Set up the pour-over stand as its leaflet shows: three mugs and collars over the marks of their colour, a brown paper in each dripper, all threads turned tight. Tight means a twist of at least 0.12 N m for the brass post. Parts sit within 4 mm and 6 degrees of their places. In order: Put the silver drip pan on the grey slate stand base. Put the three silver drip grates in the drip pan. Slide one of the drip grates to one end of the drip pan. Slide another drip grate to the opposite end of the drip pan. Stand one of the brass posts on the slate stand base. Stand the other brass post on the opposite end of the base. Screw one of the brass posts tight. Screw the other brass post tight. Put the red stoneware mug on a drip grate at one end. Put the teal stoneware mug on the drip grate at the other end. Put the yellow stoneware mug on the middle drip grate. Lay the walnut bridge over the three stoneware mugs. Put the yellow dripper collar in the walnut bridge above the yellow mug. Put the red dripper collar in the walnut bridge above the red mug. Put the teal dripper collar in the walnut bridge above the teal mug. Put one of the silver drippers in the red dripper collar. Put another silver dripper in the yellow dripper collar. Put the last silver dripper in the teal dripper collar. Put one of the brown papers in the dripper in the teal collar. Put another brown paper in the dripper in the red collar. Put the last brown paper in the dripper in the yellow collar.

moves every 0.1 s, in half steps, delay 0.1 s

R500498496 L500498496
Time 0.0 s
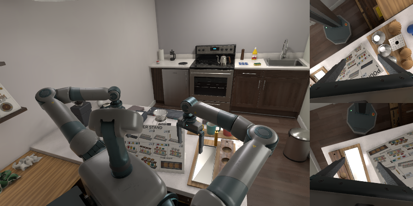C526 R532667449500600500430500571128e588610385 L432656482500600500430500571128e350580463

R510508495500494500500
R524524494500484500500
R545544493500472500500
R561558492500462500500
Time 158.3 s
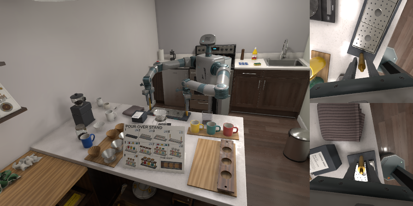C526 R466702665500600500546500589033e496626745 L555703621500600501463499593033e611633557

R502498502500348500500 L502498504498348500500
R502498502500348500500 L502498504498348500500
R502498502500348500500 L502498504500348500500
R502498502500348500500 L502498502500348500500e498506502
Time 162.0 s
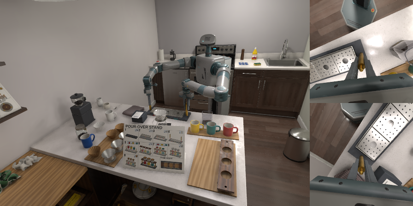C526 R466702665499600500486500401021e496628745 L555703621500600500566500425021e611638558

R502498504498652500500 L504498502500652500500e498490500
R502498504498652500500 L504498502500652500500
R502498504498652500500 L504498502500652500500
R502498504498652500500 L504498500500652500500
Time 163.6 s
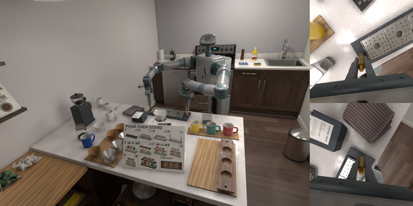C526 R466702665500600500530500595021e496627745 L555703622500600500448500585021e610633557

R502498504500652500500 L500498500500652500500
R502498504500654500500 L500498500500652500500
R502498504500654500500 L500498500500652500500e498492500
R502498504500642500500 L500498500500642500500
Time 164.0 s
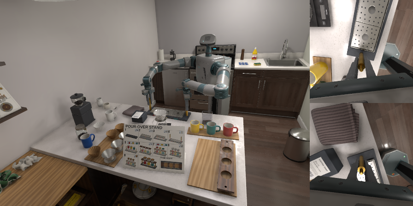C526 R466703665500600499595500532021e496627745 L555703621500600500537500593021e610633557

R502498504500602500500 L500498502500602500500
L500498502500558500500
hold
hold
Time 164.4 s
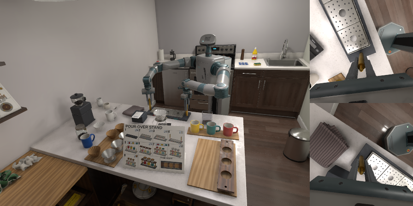C526 R466703665500600499600500499021e496627745 L555703621500600500567500574021e610632557

hold
R502498504500500500512 L500498502500500500512
hold
hold
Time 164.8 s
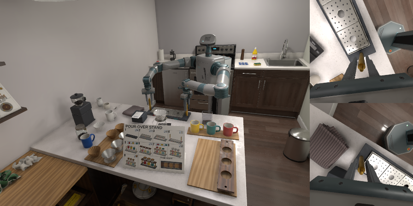C526 R466703665500600500600500498033e496627745 L555703621500600500567500574033e610632557

R502498502500472500500e501494490 L502498504500470500500
R502498502500426500500 L502498504500426500500
R502498502500384500500 L502498502500384500500
R502498502500360502500 L502498502500360500500e498506502
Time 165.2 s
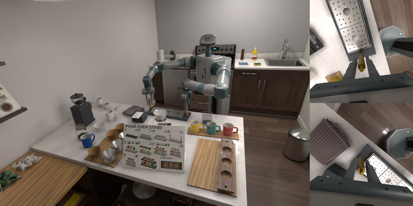C526 R466703665500600500596500527033e496626745 L555703621500600500543500591033e610632557

R502498502500352502500 L502498502500352500500
R502498502500350502500 L502498502500350500500
R502498502500348500500 L502498504500348500500
R502498502500348500500 L502498502498348500500e496506502
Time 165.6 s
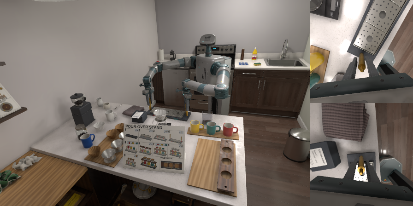C526 R466703665500600500547500588033e496626745 L555703621500600501464499593033e611634557

R502498502500348500500 L500498502498348500500
R502498504500348500500 L502498502498348500500
R502498504500348500500 L502498504500348500500
R502498504500348500500 L502498504500348500500e496504502
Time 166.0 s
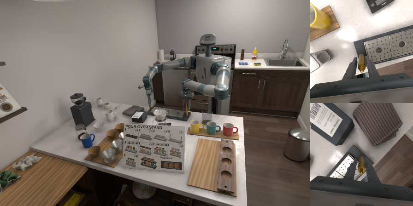C526 R466703665500600500466500594033e496627745 L555703621500600500407500536033e611635557

R502498502500348500500 L500498504500348500500
R502498502500348500500 L500498502500348500500
R500496502500348500500 L502498502500348500500
R500498502498348500500 L502498502500348500500
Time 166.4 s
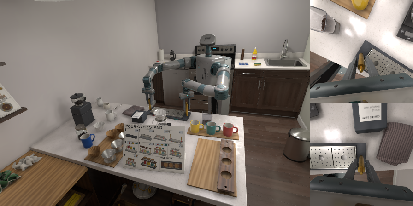C526 R466703665500600500404500529033e496628745 L555703621500600500415500447033e611636557

R502498502498348500500 L502498502500348500500
R502498502500348500500 L502498502500348498500e498508502
R502498504500348500500 L502498504500348498500
R502498502500348500500 L502498504500348500500
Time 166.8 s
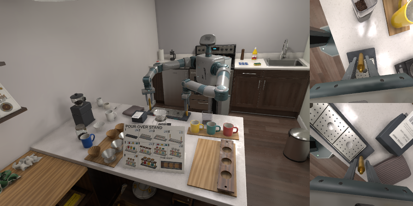C526 R466702665500600500409500458033e496628745 L555703621500600500472500404033e611637557

R502498504500348500500 L502498504500348500500e496508504
R502498504500348500500 L500498502500348500500
R502498504500348502500 L500498502500348500500
R502498502500348500500 L502498502500348500500e498506502
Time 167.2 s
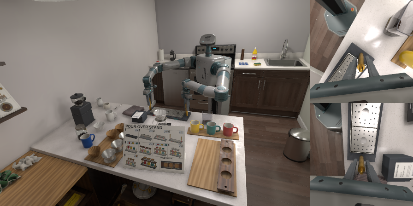C526 R466703665500600500469500405033e496628745 L555703621500600500552500414033e611638558

R502498502500348500500 L502498502500348500500
R502498502500348500500 L502498502500348500500
R502498502500348500500 L502498502500348500500
R502498504500348500500 L502498504500348500500e498510502
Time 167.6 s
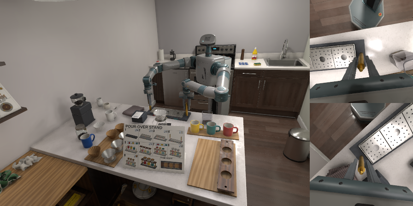C526 R466703665500600500558500419033e496629745 L555703621500600500600500490033e611640558

R502498504500376500500 L500498504500376500500
R502498504500420500500 L500498504500420500500
hold
R502498502500488502467 L502498502500488500467
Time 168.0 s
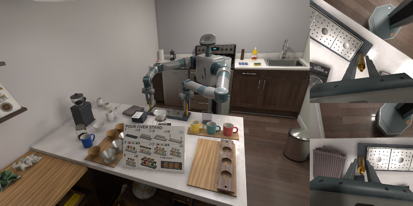C526 R466703665500600500587500451033e496629745 L555703621500600500594500534033e611640558

hold
hold
hold
hold
R500498502500528500500 L502498502500528500500
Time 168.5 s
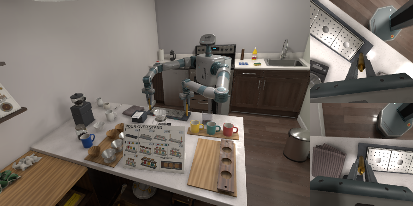C526 R466703665500600500588500452021e496629745 L555703621500600500594500535021e611640558

R500498502500574500500 L502498502500572500500
R500498502500616500500 L502498502500614500500
R500498502500640500500 L502498502500640500500e496488500
R500498502500648500500 L502498502500648500500
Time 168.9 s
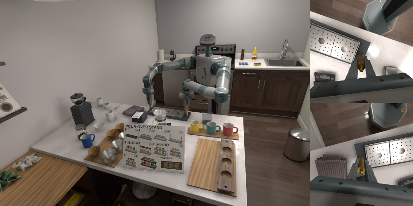C526 R466703665500600500547500411021e496629745 L555703621500600500597500477021e611640558

R500498504500652500500 L502498502500652500500
R500498504500652500500e501494492 L502498502500652500500
R500498504500654500500 L502498502500652500500e498494500
R500498504500654500500 L502498502500652500500
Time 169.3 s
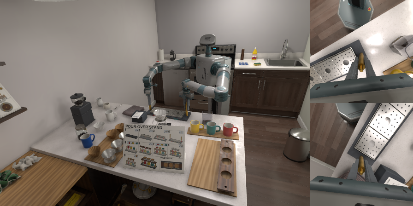C526 R466703665500600500477500403021e496628745 L555703621500600500558500418021e611638558

R500498504500654500500 L502498502500652500500
R500498504500654500500 L502498502500652500500
R500498504500654500500 L502498500500652500500e500492498
R500498504500654500500 L502498500500652500500
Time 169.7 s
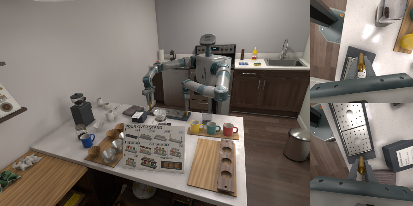C526 R466703665500600500412500452021e496627745 L555703622500600500479500402021e610637558

R500498504500652500500 L502498500500652500500
R502498504500652500500 L502498500500652500500
R502498504500652500500 L502498500500652500500e500490498
R502498504500654500500 L502498500500652500500
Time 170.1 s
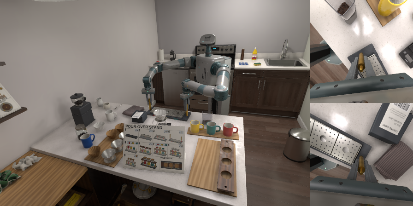C526 R466703665500600500405500532021e496627745 L555703622500600500414500449021e610636558

R502498504500652500500 L502498500500652500500
R502498504500652500500 L502498500500652500500
R502498504500652500500 L502498500500652500500
R502498504500652500500 L502498500500652500500e498488500
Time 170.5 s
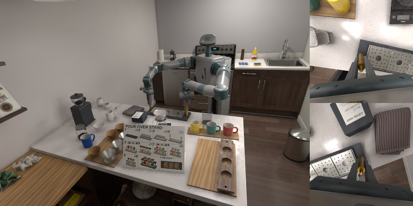C526 R466703665500600500469500595021e496627745 L555703622500600500408500539021e610635558

R502498504500652500500 L502498500500652500500
R502498504500652500500 L502498500500652500500
R502498502500652500500 L500498500500652500500
R502498502500654500500 L500498500500652500500
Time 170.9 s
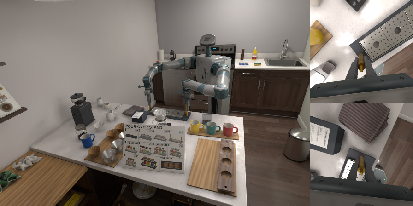C526 R466703665500600500540500592021e496627745 L555703622500600500457500590021e611633557

R502498502500654500500 L500498500500652500500
R502498502500652500500 L500498500500652500500e496490502
R502498502500652500500 L500498500500652500500
R502498502500624500500 L500498500500624500500
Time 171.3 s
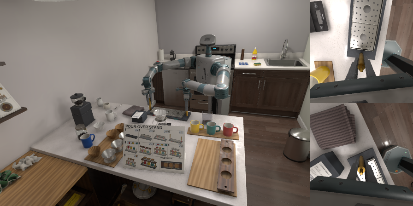C526 R466703665500600500595500532021e496626745 L555703621500600500537500593021e611632557

R502498502500580500500 L500498502500580500500
hold
hold
hold
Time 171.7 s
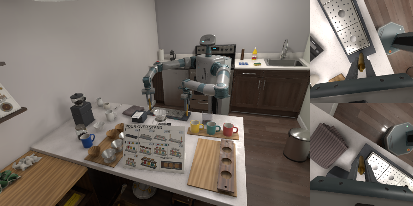C526 R466703665500600500600500498021e496626745 L555703621500600500567500574021e611632557

hold
R502498502500500500512 L500498502500500500512
hold
hold
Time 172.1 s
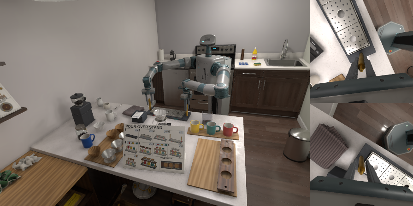C526 R466703665500600500600500498033e496626744 L555703621500600500567500574033e611632557

hold
R502498504500490500500 L502498502500490500500
R502498504500450500500 L504496502500450500500
R502498504500404500500 L502498502500404500500
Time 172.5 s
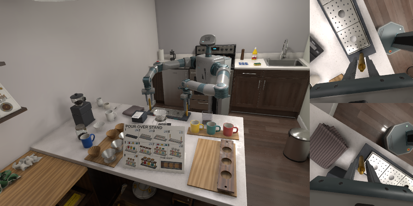C526 R466703665500600500600500504033e496626744 L555703621500600500562500578033e611632557

R502498504500370500500 L502498504500370500500
R502498502498354500500 L500498504500356500500e496502502
R502498502498350500500 L502498504500350500500
R500498502498348500500 L502498502500348498500
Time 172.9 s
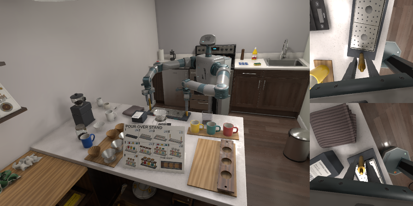C526 R466703665500600500571500570033e496627745 L555703621500600500494499600033e611633557

R502498504500348502500 L502498502500348498500
R502498504500348502500 L502498502500348498500
R502498502500348502500 L502498502498348500500
R502498502500348500500 L502498502498348500500
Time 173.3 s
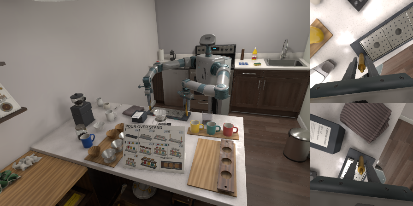C526 R466703665500600500497500600033e496627745 L555703621500600501422500563033e611634557

R502498502500348500500 L502498504498348500500e496506502
R502498502500348500500 L502498504500348500500
R502498502500348500500 L500498504500348500500
R502498504500348500500 L500498502500348500500
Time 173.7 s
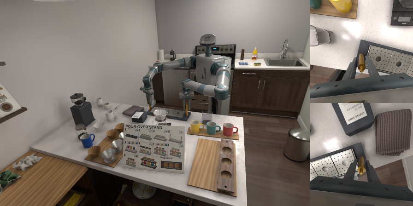C526 R466703665500600500424500565033e496627745 L555703621500600500401500485033e611635557

R502498504500348500500 L500498502500348500500e496504502
R502498504500348500500 L502498502500348498500
R500498502500348500500 L502498502500348498500
R500496502500348500500 L502496502500348498500
